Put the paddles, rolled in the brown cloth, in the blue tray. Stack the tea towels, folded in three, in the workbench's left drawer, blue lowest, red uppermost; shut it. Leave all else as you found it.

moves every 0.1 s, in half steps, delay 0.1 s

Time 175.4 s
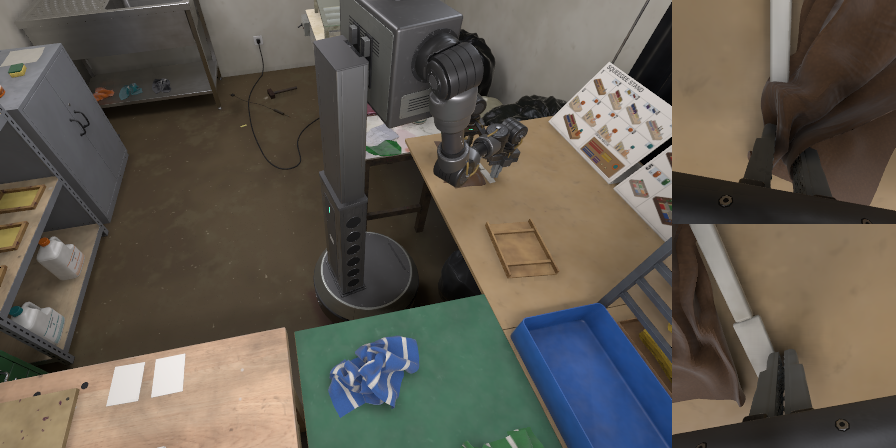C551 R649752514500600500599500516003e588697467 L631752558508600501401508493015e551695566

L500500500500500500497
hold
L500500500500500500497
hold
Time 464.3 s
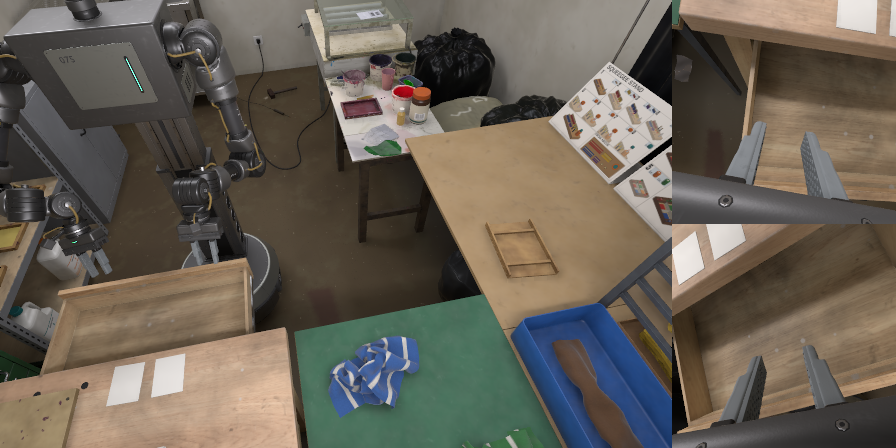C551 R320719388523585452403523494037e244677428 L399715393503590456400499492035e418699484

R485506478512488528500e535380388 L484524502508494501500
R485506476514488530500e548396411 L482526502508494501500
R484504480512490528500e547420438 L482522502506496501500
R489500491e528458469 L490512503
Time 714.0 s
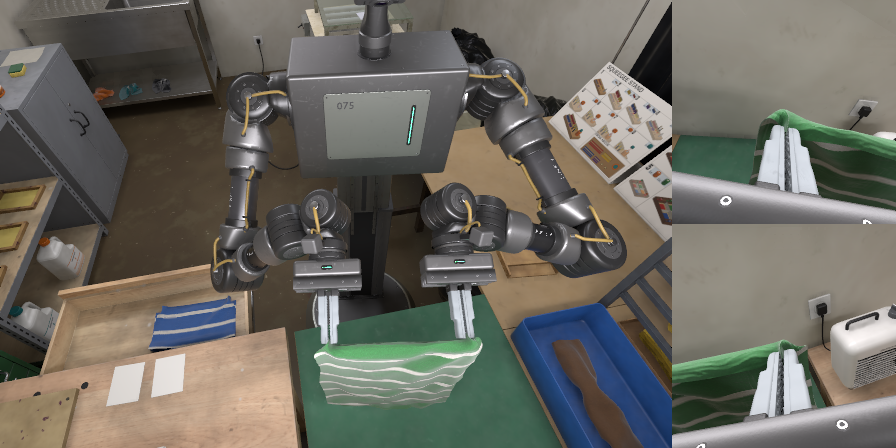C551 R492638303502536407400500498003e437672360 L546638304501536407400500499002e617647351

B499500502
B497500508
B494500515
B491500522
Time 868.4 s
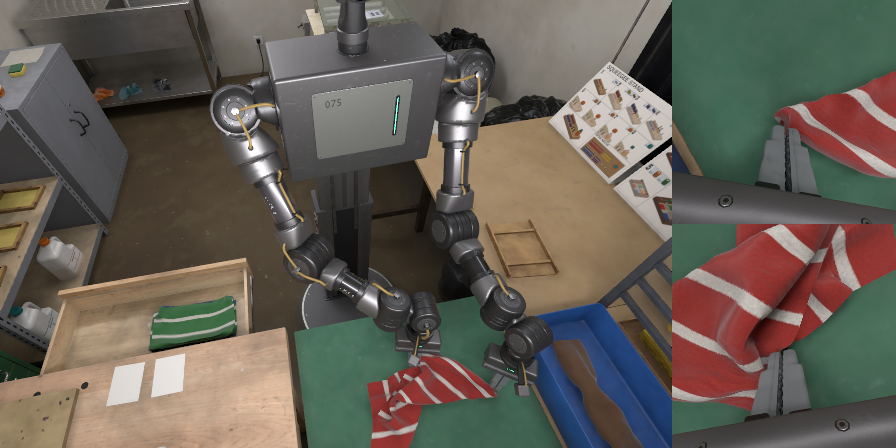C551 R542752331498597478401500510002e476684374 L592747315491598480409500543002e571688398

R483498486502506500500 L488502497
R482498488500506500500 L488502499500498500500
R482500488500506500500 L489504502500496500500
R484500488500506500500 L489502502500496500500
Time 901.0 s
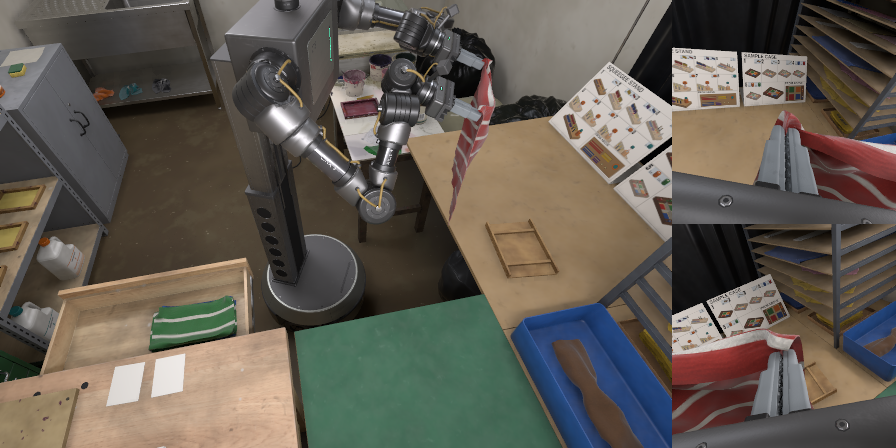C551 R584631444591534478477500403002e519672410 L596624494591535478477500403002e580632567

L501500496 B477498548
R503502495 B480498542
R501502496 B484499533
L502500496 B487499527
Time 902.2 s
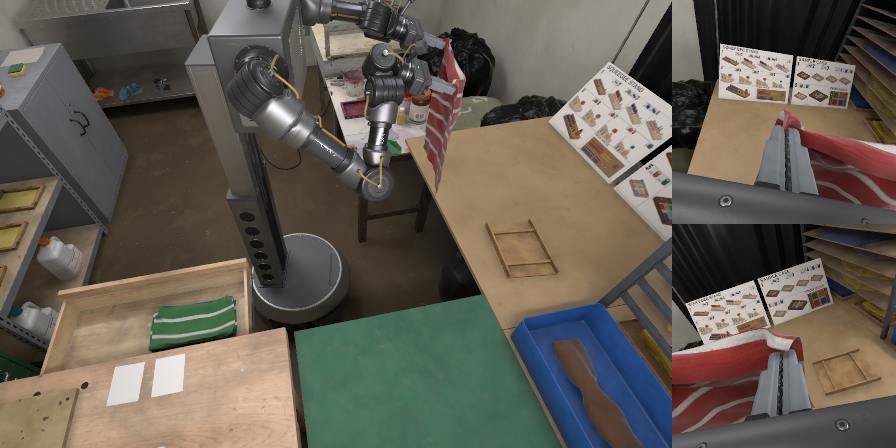C551 R573632474594535496496500400002e517672429 L575625524594535497497500400002e541632596

B450500494
B443500495
R500500498 B438500495
B435501495
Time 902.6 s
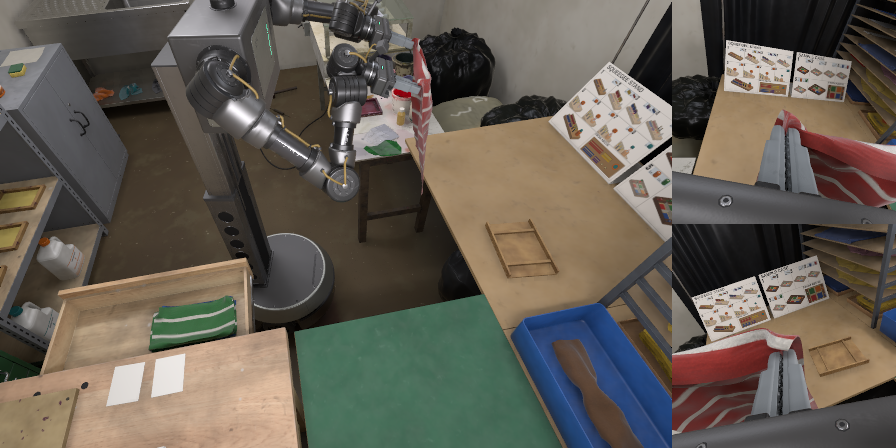C551 R549631474594534496496500400002e495672430 L551624525594535497497500400002e520632597

B432501495
B431501497
B433501498
B436501498
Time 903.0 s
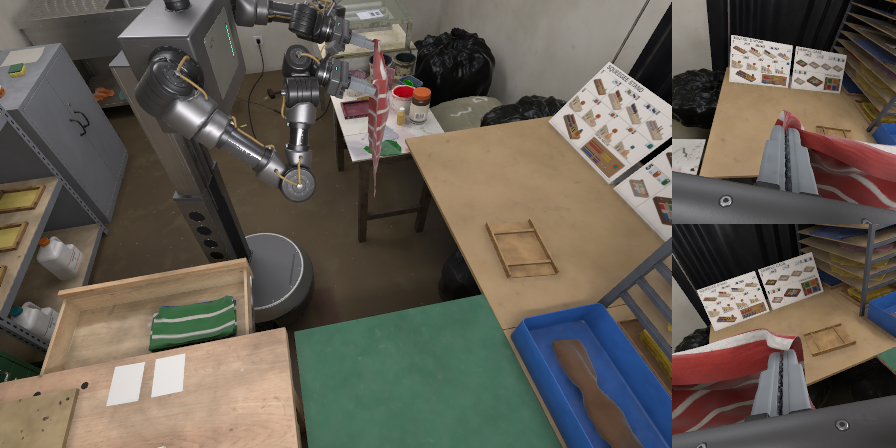C551 R515630475594534495495500400002e459672431 L517624526594534496496500400002e484632598

B439501499
B445501500
B451501501
B460501501
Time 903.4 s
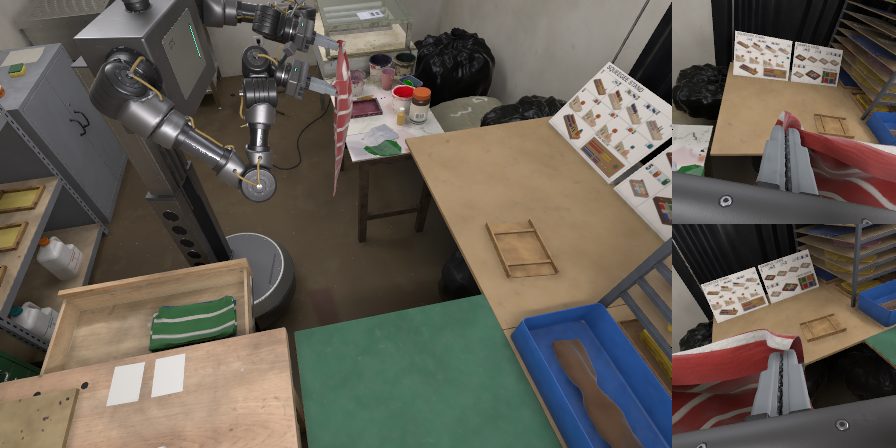C551 R490631476594534495495500400002e434672432 L493624526594534496496500400002e460632598

B468501502
B477501502
B488501502
B496501500
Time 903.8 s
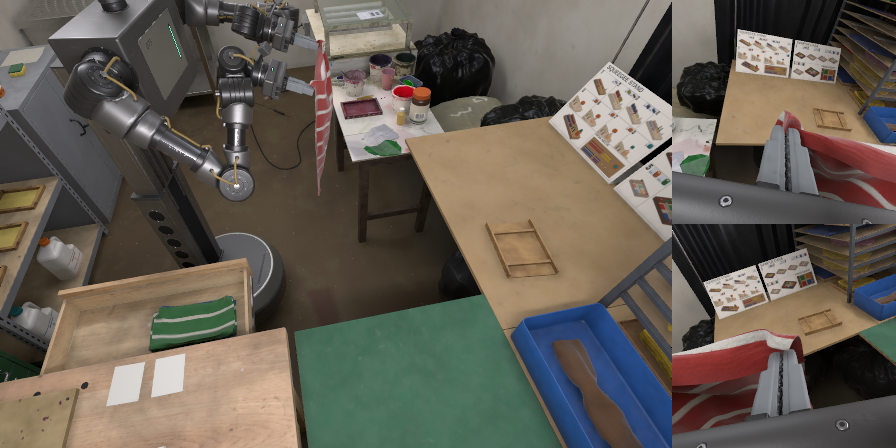C551 R479630476594534495495500400002e424672433 L482624527594534496496500400002e450632599

B500501495
B501501487
B501501478
L496498496 B500501469
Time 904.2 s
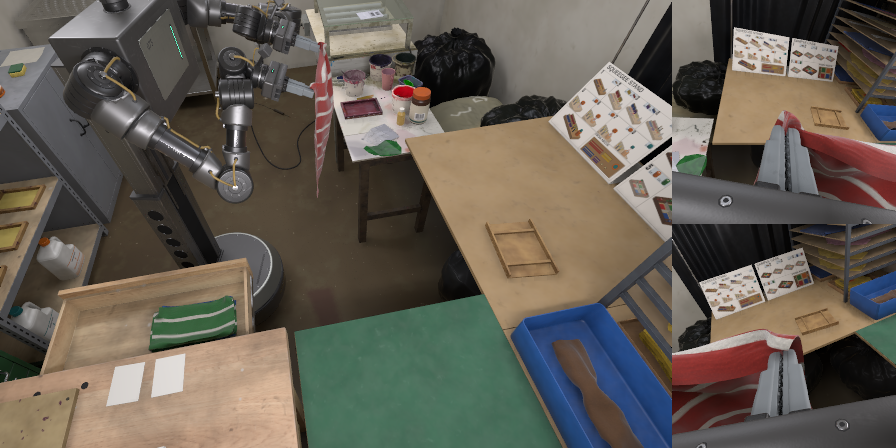C551 R480631473594534493492500400002e422672431 L484624524594535494493500400002e451632597

L495498494 B500501462
R498500496 L498498496500502500500 B500501455
L502500498 B500501449
B500501443
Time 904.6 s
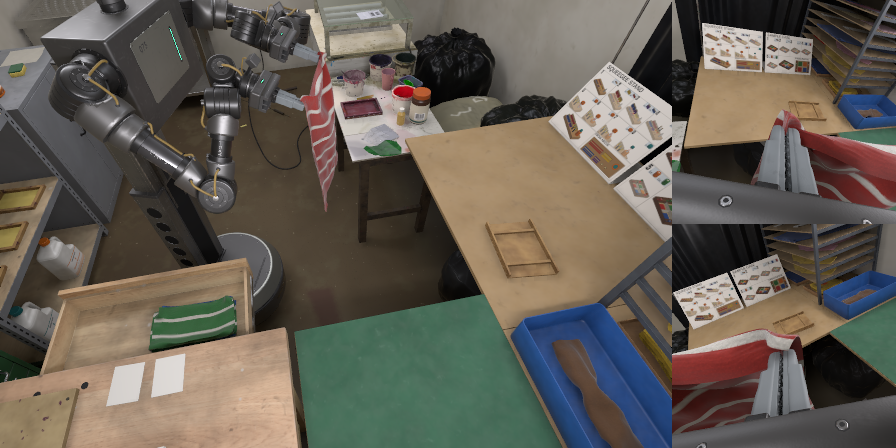C551 R474631456592534481480500402002e413672423 L484624506592535481480500402002e460632584

R498500498 B500501437
B500501432
B500501429
L497498497 B500501425
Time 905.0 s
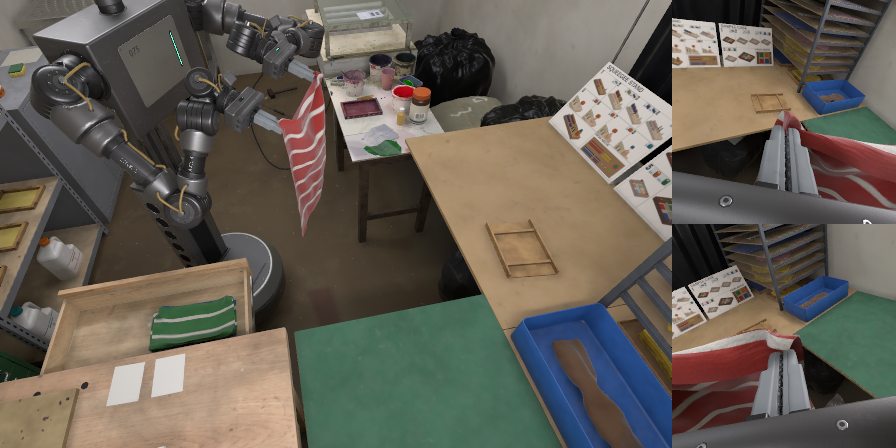C551 R461631431587534464461500408002e395672411 L481624478587535464462500408002e472632561

B501501422
R500498500 B501501420
B501501417
B500501417
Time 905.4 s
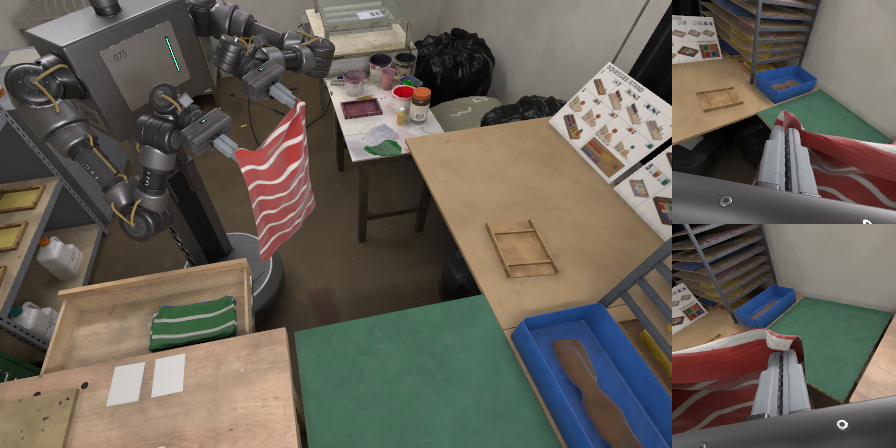C551 R439631405575534444440500420002e371672401 L469624445575535444441500420002e481632528

B500501417
B501501418
B501501419
B501501421
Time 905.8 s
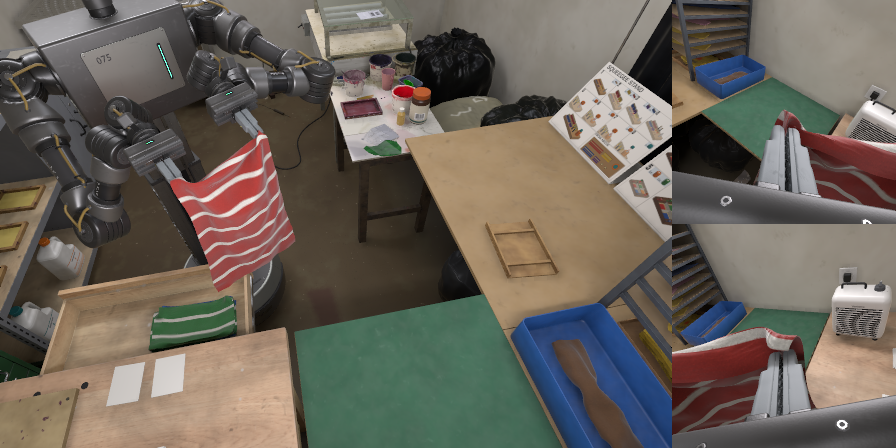C551 R410631383559534427422500437002e343672397 L449624416559535427422500437002e481632493

B501501425
B501501428
B501501434
B501501437
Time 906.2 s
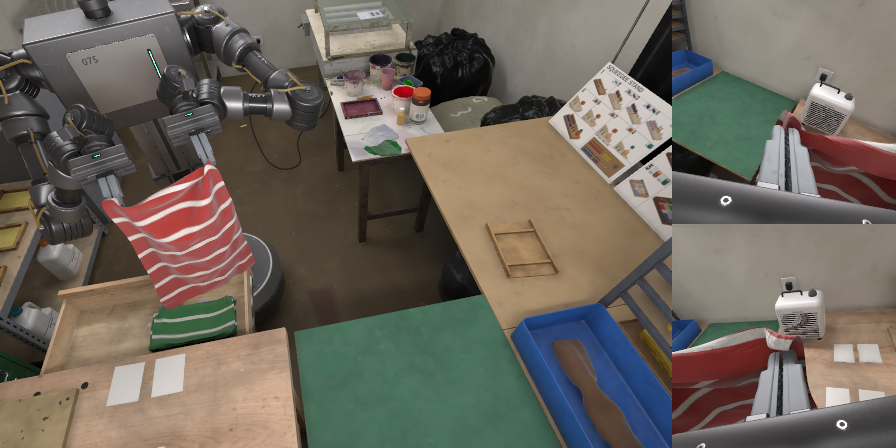C551 R380631371542534416410500456002e317672399 L426624394542535416410500456002e474632461

B501501443
B500501451
L504500501 B500501457
R501500503 B501501464
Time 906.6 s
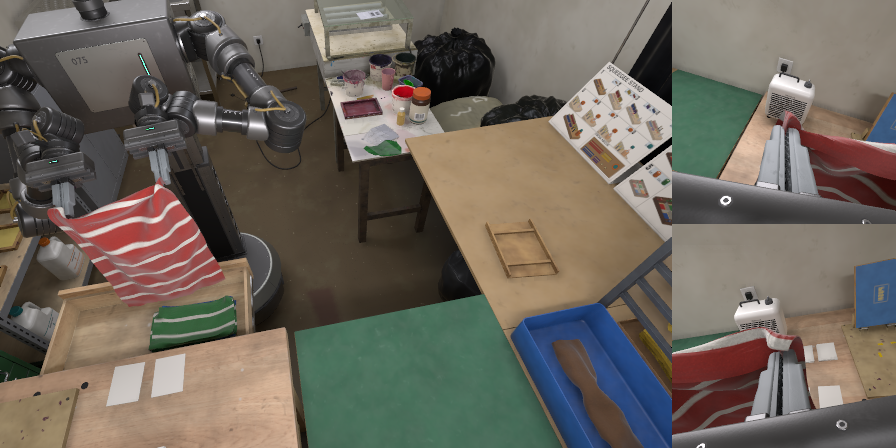C551 R356631367527534410404500471002e298672405 L405624381527535410404500471002e463632439

R503500503 B501501471
B501501478
L501500502 B501501486
R502498500 L503500503
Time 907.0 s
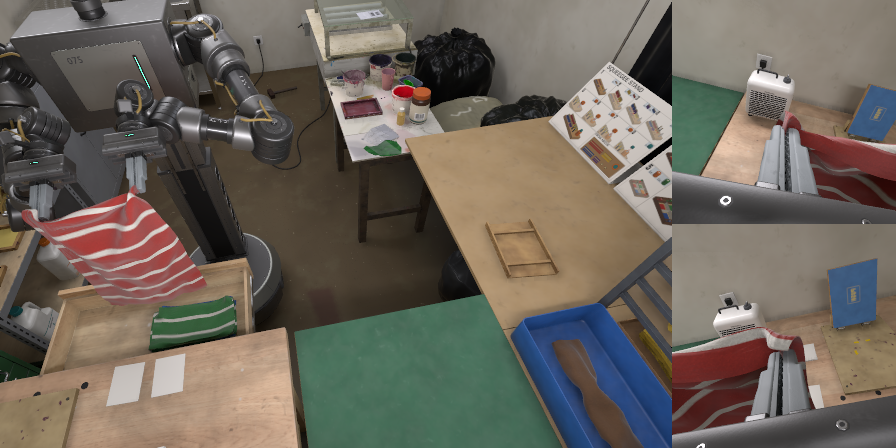C551 R345631366519534408402500479002e288672410 L395624377519535408402500479002e456632427

hold
hold
hold
R500500500
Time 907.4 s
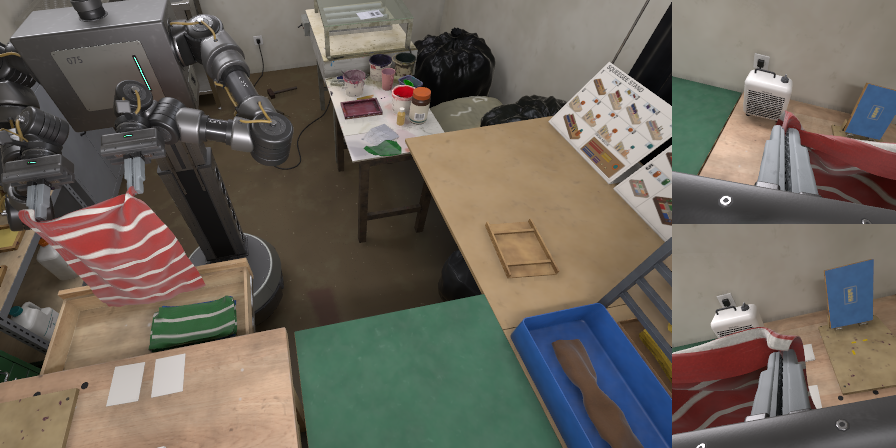C551 R345631366519534408402500480002e288672410 L395624377519535408402500480002e456632427

hold
hold
hold
B500500500
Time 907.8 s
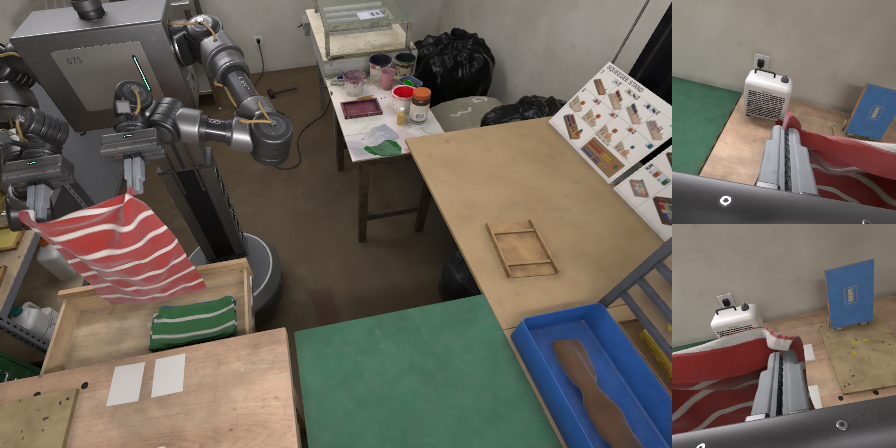C551 R345631366519534408402500480002e288672410 L395624376519535408402500480002e456632427

hold
hold
hold
hold
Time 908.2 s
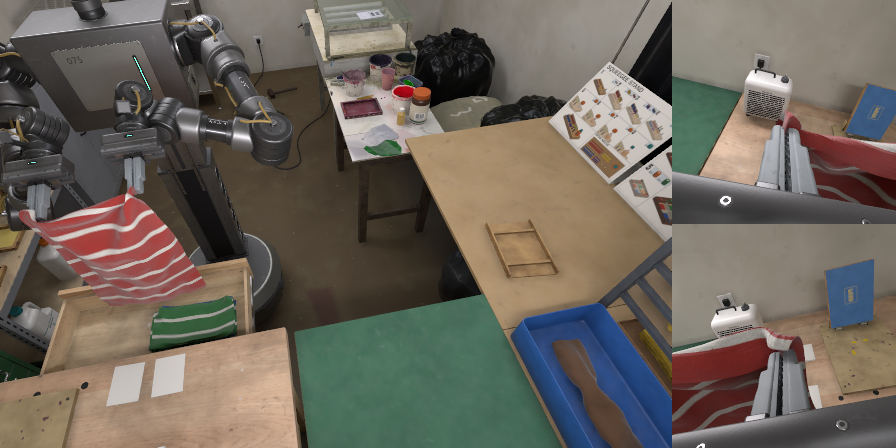C551 R345631366519534408402500480002e288672410 L395624376519535408402500480002e456632427

hold
hold
hold
hold
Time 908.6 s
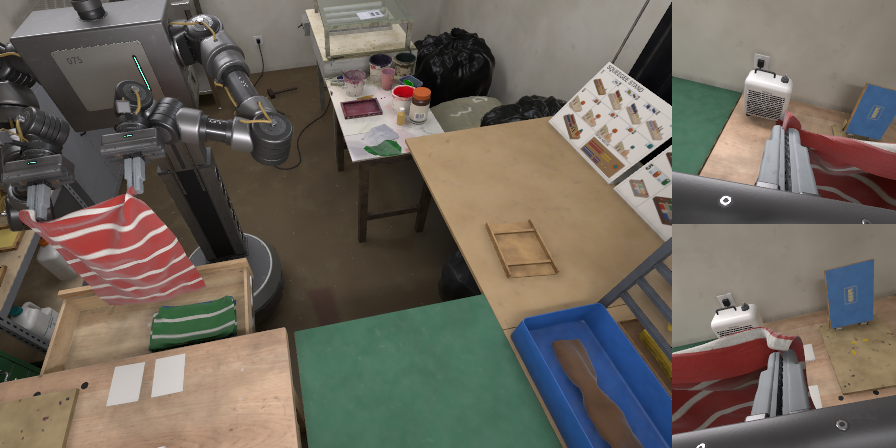C551 R345631366519534408402500480002e288672410 L395624376519535408402500480002e456632427

hold
R502520498504500501500 L503520496504500501500
R505540495508502502500 L506542493508502502500
R506550493510502502500 L508550489510502502500
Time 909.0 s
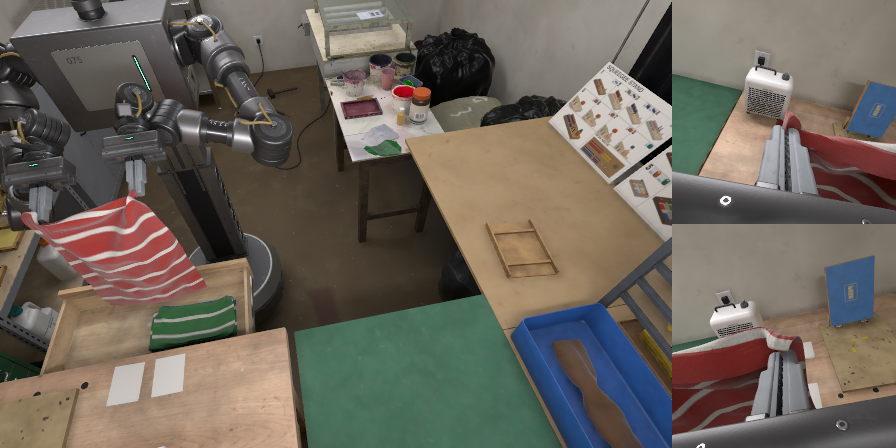C551 R345634366519536409402500480002e288672410 L395627376519537409402500480002e456633427

R506550493512502502500 L510550490510502502500
R506548493512502502500 L508548491510502502500
R506546493510500502500 L508546491510502502500
R505548495510500502500 L508548491510502502500e500528518
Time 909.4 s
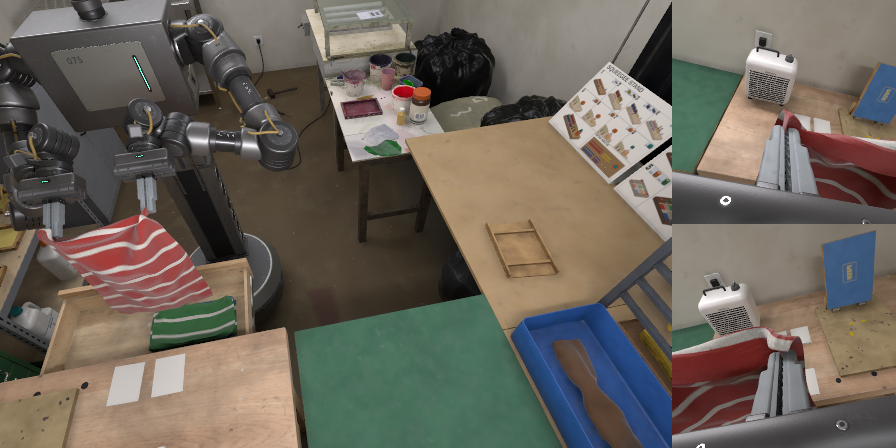C551 R347646364517545412402500481002e285676414 L397639373517545412402500481002e458644433

R503548495510502500500 L506548491510502500500
R504548493510502500500 L506548491510502500500
R506548493512502502500 L508548491510502502500
R507548493512502502500 L508548491510500502500
